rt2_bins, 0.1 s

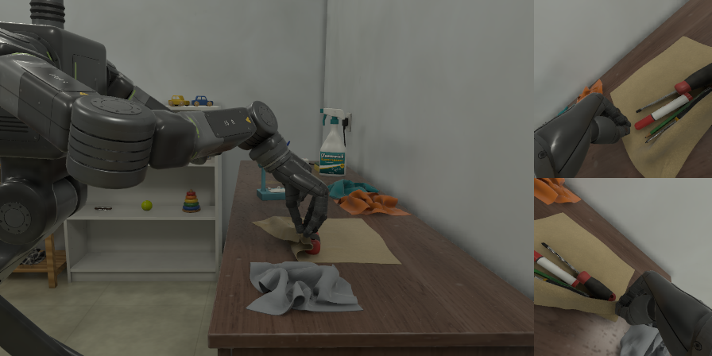R 541 -168 861, -1 0 -100, 100 -1 -1, 0, tips 14 39 125, 19 47 124, 3 50 126, -13 47 122, -28 49 110. L 547 67 858, 0 0 -100, -100 1 0, 0, tips 15 -43 125, 21 -52 126, 4 -49 125, -13 -51 122, -28 -52 110. Base. Camera 429 -964 1108, 5 98 -18, 100 -4 1

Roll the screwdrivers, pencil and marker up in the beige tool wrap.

0 132 128 128 128 128 128 255 128 128 128 128 128 128 128 128 128 128 128 128 128 128 128 132 128 128 128 128 128 255 128 129 129 129 127 128 128 128 128 128 128 128 128 128 128 128 128 128
